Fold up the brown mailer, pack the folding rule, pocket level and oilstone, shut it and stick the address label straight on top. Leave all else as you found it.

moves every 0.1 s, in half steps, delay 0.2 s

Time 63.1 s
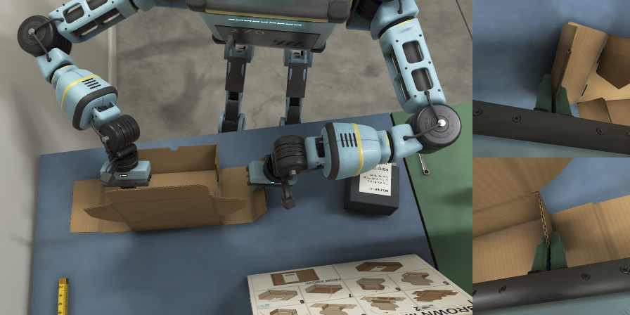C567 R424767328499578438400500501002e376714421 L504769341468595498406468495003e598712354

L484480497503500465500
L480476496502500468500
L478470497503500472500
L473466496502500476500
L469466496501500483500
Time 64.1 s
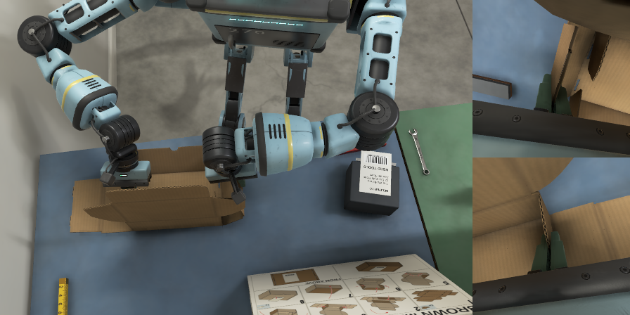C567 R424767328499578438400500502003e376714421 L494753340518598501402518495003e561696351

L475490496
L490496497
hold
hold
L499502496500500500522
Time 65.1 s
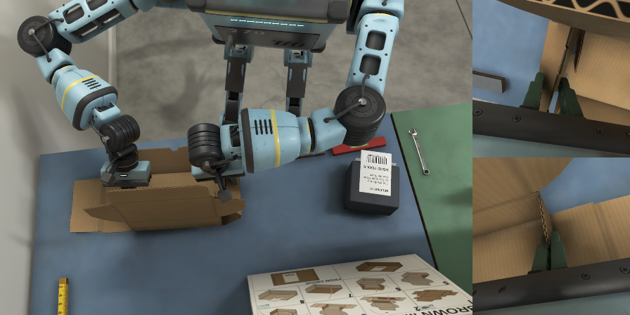C567 R424767328499578438400500502003e376714421 L487749340517598501402517495025e554693353

R500520500 L506448523499500504504
R500516500 L502446531502500506500
R500512500 L494462538504500507500
R497508499 L482494536511498509500
R497506499 L472524531517498511500
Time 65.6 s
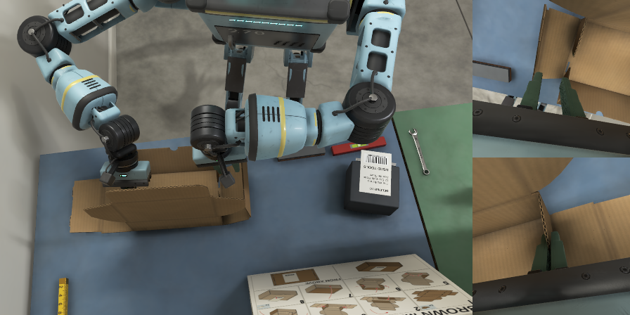C567 R424767328499578438400500501003e376714422 L488739346514599501401514495029e557689352

R497502499 L465554522525498517500
R497500499 L462568513528498520497e498556501
R497500499 L477548506517498513500e501538502
hold
R500500500
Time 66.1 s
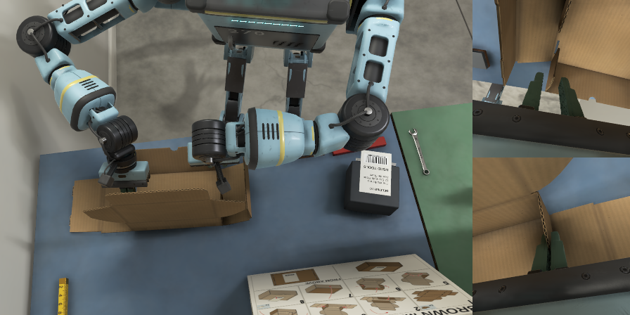C567 R423767328500580440400500500002e376713421 L480750352500598520400501494026e557698352

hold
hold
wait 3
L501500502
hold
L501500502
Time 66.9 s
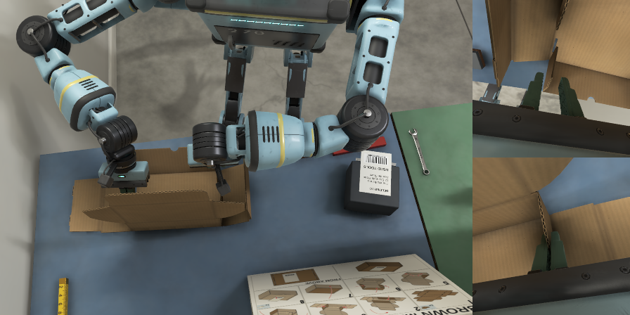C567 R423766328499580440400500501002e376713421 L480750353499598520400500494026e557700353

hold
hold
L500524500500502500496
L499546498500502500491
L501546502502500499492
L501534504
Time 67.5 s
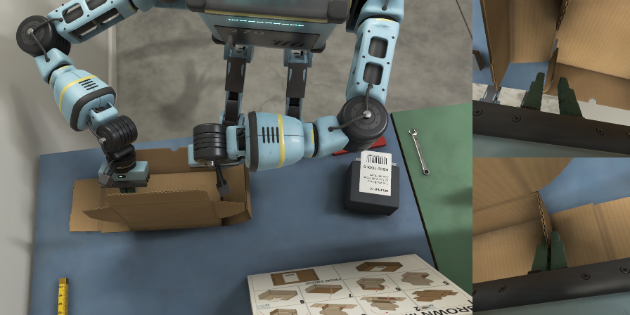C567 R423766328500580440400500500002e376713421 L480752353499598520400500495022e557701353

L501520504
hold
hold
L500500500500500500494
hold
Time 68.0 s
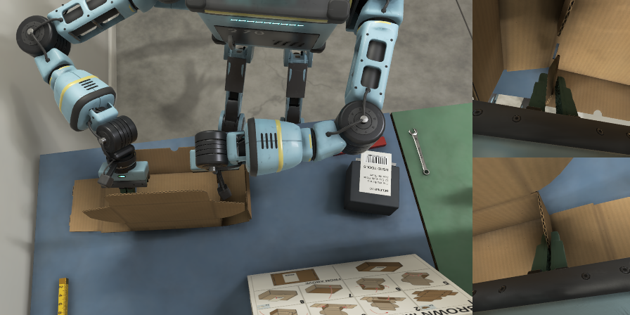C567 R423766328500580440400500501002e376713421 L480760353499598521400500495014e557705353

L500500500500500500497
hold
L499500496
L500508487
L500518477498500501497
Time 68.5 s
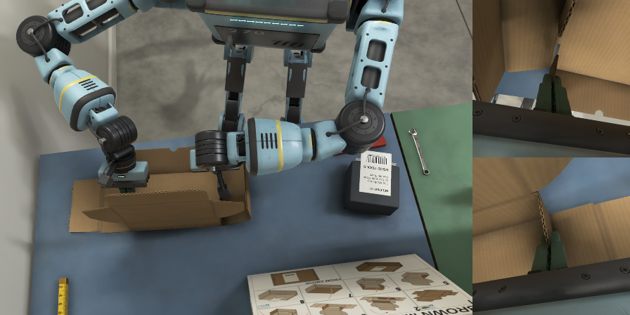C567 R423766328499580440400500501002e376713421 L480760354499598521400501495003e557705353

L504526467
L504532463
L504540463
L504546463
L502546480493498498500
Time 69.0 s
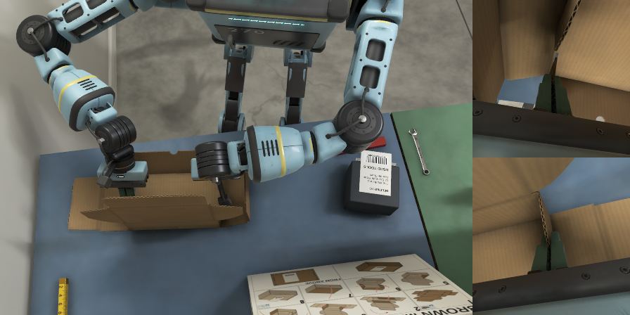C567 R422766328499581442400499502003e376713421 L480762348499597523400500497003e556706353

L500542494487500500500
L501540502489500499500e502508499
R502502499 L499538504492500501500
R500510500497496499500
R499518503497492499500
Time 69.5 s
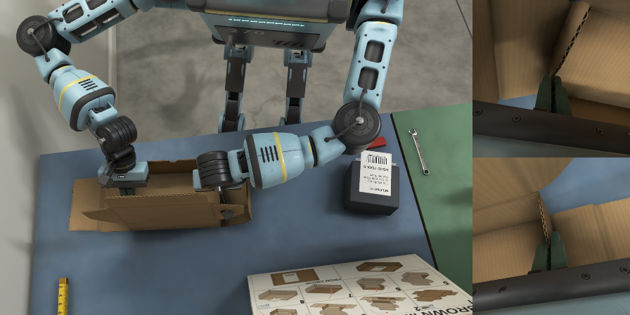C567 R423766328499581441400500501002e376713421 L481767343499598517400500495003e556708354

R499526503
R499536503
hold
R498536501 L499524509
hold
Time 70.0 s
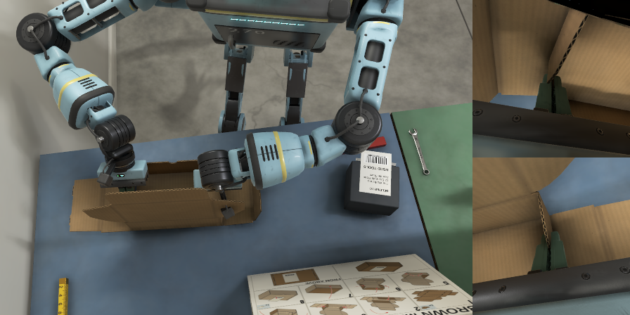C567 R423767328501579438400500497002e376713423 L481768343499599516400499494002e556708354

hold
L497502497500500500500
hold
hold
hold
L499502496500500500514
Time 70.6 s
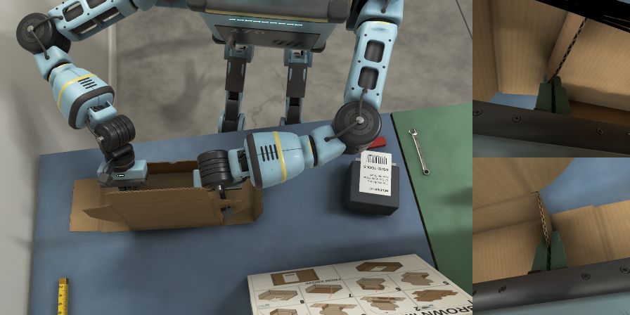C567 R423767328501579438400500497002e376713423 L481768343499599516400500494002e556708354

hold
hold
hold
L497490499500502500500
L497460505
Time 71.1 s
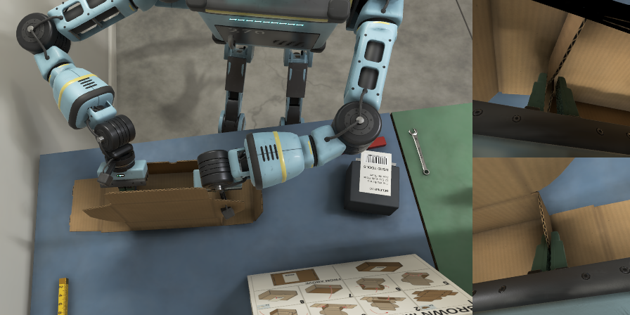C567 R423767328502579438400500497002e376713423 L481768343499599516400500494016e556708354

L500430506498500501500
L507412502495500504500
L518406498492500509493e538448487
L537416496490500514500e567454486
L559440493486498522488e601474487
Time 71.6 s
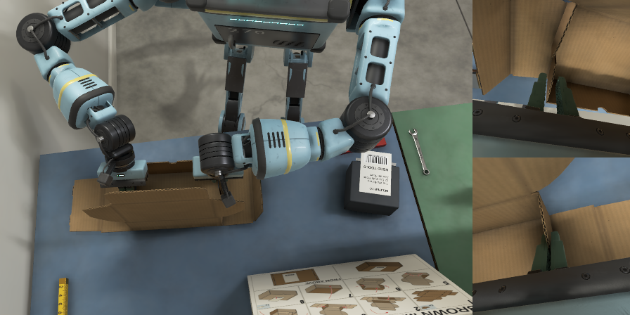C567 R423767328502579438400500497002e376713423 L482751344496599513400497495016e559701352

L582472491486498528500
L594502491488498532500
L595532493493498534500
L577540495495500529500
L539526495499500515500
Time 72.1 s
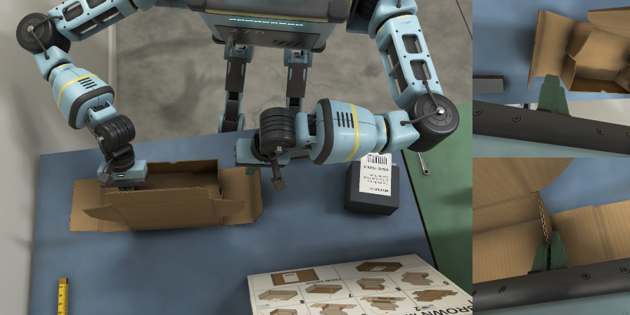C567 R423767328502579438400500497002e376713423 L503742343472596499404472495000e589698351

L507508496
hold
hold
hold
hold
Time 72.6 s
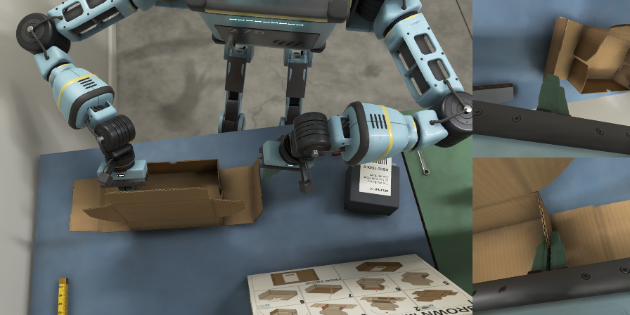C567 R423767328502579438400500497002e376713423 L510746343462593498408462495000e607705356

L496504493
hold
L498504494
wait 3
L506520492499500504500
L511542490501500508500e528520514
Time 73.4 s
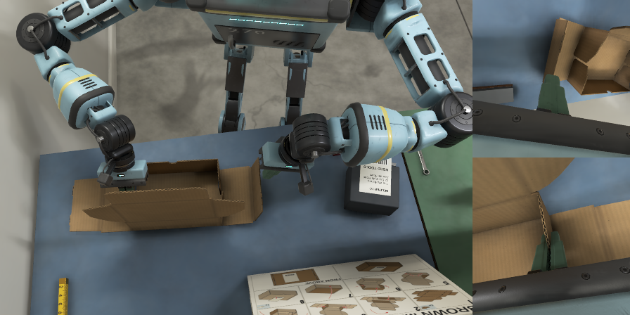C567 R423767328502579438400500497002e376713423 L510746343462593498407462495000e606705356

L501564491501500510500
L485576492499500511500
L471584495499500511500
L466580495499500511500
L472562497499500509500
